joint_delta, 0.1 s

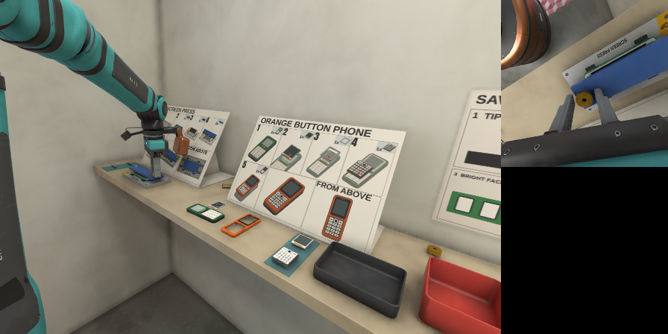R joints -18 1 111 0 68 56, 615 177 48, 0 0 -100, 62 78 0, 36. Camera -39 -373 319, 92 28 -28, 30 -95 5

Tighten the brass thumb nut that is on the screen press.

R500501500499501171500
